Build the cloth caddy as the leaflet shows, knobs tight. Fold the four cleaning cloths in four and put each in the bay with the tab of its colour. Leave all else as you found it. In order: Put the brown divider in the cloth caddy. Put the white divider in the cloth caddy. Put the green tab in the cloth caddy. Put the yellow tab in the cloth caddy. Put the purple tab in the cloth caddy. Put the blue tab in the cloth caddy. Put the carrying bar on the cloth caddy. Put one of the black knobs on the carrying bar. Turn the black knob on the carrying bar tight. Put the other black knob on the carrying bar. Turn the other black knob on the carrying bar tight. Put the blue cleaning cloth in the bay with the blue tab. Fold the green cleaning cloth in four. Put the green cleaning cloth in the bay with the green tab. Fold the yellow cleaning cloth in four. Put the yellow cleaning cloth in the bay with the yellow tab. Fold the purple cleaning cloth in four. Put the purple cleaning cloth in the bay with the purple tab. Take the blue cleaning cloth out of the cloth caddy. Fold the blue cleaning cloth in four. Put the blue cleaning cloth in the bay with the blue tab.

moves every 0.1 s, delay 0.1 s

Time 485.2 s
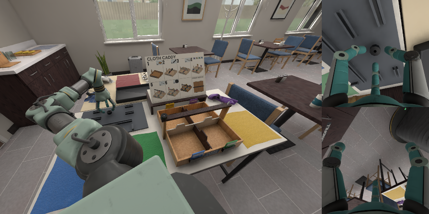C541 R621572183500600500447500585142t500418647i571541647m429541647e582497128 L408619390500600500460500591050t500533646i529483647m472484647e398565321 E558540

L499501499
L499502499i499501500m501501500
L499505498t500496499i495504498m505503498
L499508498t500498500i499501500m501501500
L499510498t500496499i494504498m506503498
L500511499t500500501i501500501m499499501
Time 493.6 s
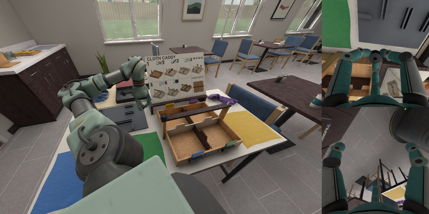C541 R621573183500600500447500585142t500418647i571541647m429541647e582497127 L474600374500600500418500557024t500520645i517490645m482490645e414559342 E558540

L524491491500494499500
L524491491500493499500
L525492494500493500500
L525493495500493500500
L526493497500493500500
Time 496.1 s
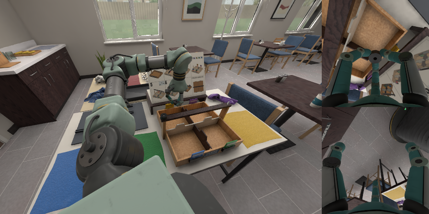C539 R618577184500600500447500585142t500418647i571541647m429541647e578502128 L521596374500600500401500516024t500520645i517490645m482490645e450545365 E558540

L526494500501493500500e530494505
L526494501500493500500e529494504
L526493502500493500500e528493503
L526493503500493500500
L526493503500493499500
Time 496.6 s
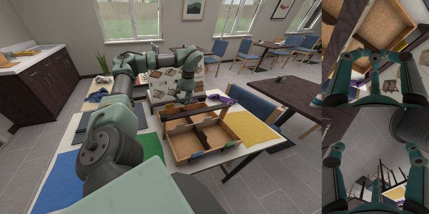C539 R618578184500600500447500585142t500418647i571541647m429541647e578502128 L532594375500600500400500505024t500520645i517490645m482490645e463542367 E558540

L526493503500493499500
L526493503500493499500
L526493503501493500500
L526492503501493500500
L526492502501493500500
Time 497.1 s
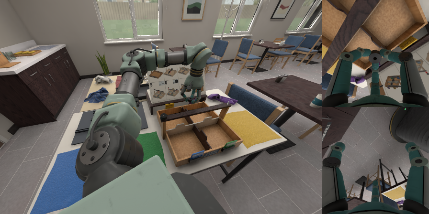C539 R618577184500600500447500585142t500418647i571541647m429541647e578502128 L542592377500600500400500496024t500520645i517490645m482490645e473539367 E558540

L526493503500493500500
L526493503500493500500
L526493503500493500500
L526493503500493500500
L525492503500493499500
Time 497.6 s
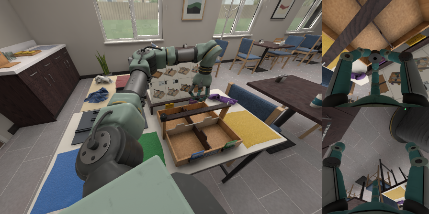C539 R618577184500600500447500585142t500418647i571541647m429541647e578502128 L552590378500600500401500487024t500520645i517490645m482490645e483538366 E558540

L525492503500493499500
L524493502500493499500
L518495501
hold
L504498500
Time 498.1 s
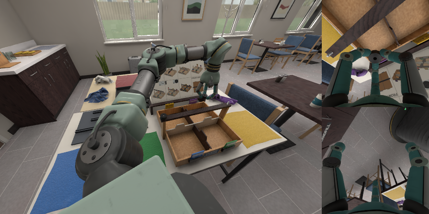C539 R618577184500600500447500585142t500418647i571541647m429541647e578502128 L561588379500600500402500479024t500520645i517490645m482490645e492536365 E558540

hold
hold
hold
L507497501500498500500
L515495502500496500500
L522493502500494500500
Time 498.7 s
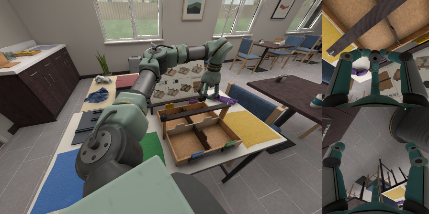C539 R618577184500600500447500585142t500418647i571541647m429541647e578502128 L562588379500600500402500478024t500520645i517490645m482490645e494536364 E558540

L524493503501493500500
L525493502501493500500
L525493502501493500500
L525493500500493500500t500487494i479508488m522511486
L525494497500493500500
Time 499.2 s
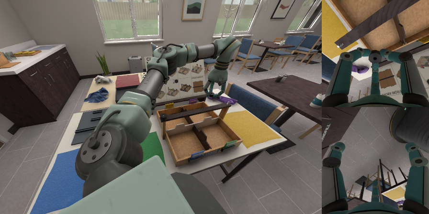C540 R617577183500600500447500585142t500418647i571541647m429541647e576501127 L571585379500600500405500470024t500520645i517490645m482490645e504534359 E558540

L524496493500493500500
L524497490500493500500
L523497488501493500500
L523497487501492500500
L522498486500492499500
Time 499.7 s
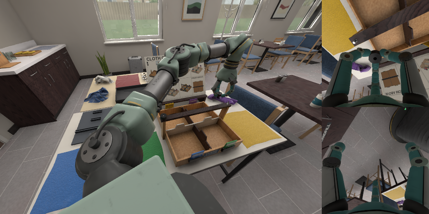C540 R617577183500600500447500585142t500418647i571541647m429541647e576501127 L580584377500600500407500462024t500520645i517489645m482490645e513534355 E558540

L521499486500493499500
L520500486500494499500
L517501488500495500500
L513503489500496500500
L509505491
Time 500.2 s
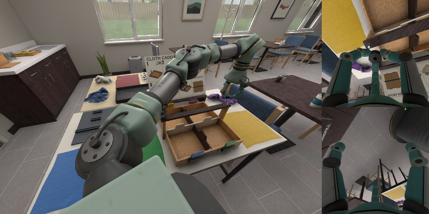C540 R617577183500600500447500585142t500418647i571541647m429541647e576501127 L588584372500600500411500454024t500520645i517489645m482490645e521534351 E558540

L506506493
L503506495
hold
hold
hold
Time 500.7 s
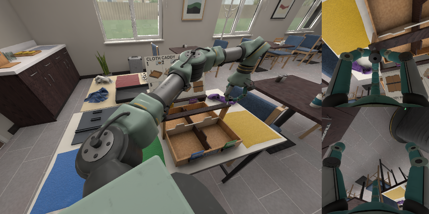C540 R617577183500600500447500585142t500418647i571541647m429541647e576501127 L591586370500600500412500452024t500520645i517489645m482490645e524536349 E558540

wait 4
L497499500
Li480510488m523510486
hold
hold
hold
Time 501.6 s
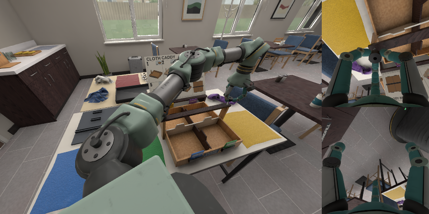C540 R617577183500600500447500585142t500418647i571541647m429541647e576501127 L591587370500600500412500452024t500520645i518490645m483490645e523536349 E558540

hold
L499499499
hold
L500500499i478508488m522511487
L500501500
L500502500
L499502500
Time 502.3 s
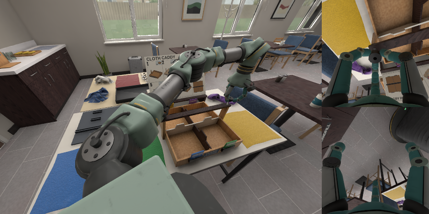C540 R617577183500600500447500585142t500418647i571541647m429541647e576501127 L591587370500600500412500452024t500520645i517490645m483490645e524536349 E558540

L498503500
L498503500
L498503500
hold
L498501499
